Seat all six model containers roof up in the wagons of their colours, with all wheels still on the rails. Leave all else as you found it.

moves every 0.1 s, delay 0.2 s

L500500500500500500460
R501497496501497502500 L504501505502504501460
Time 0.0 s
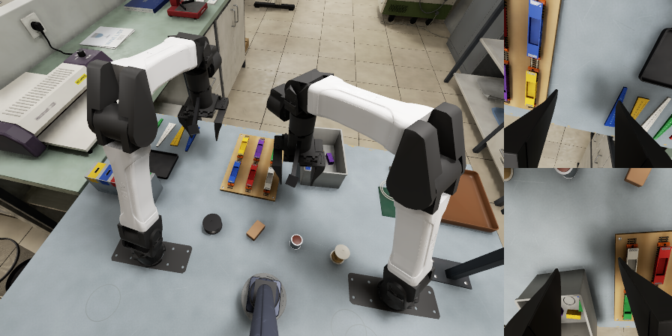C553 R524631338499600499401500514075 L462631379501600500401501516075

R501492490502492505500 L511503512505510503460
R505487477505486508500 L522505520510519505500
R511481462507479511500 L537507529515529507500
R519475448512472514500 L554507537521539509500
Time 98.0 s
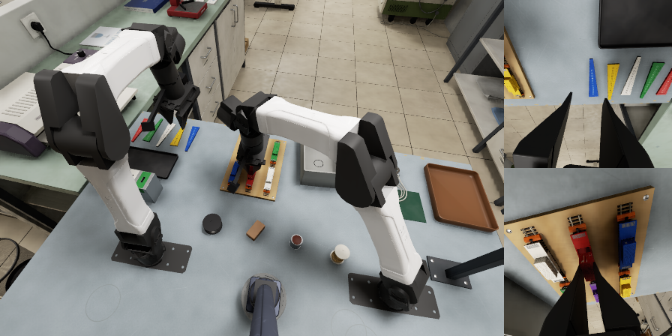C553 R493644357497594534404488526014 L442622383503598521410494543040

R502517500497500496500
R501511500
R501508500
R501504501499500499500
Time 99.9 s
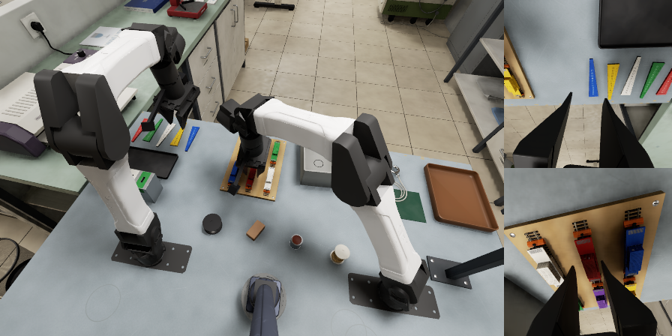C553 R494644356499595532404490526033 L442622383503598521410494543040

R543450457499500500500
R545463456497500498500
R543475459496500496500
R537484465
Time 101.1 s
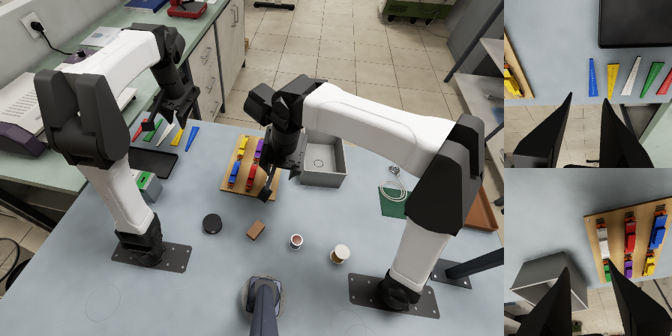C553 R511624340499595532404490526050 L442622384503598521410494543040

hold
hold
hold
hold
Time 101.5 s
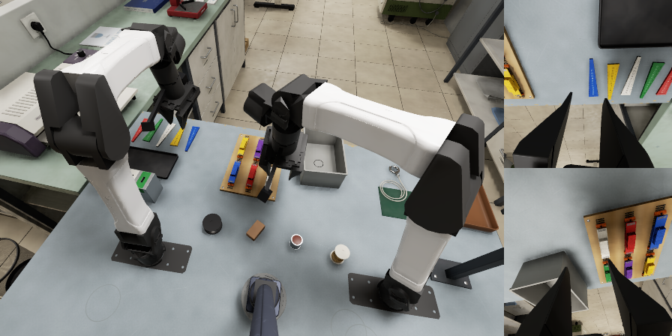C553 R511624340499595532404490526050 L442622384503598521410494543040

hold
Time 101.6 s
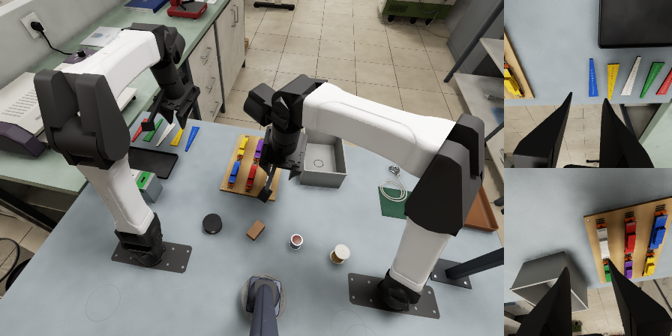C553 R511624340499595532404490526050 L442622384503598521410494543040

hold
hold
R504496495
done
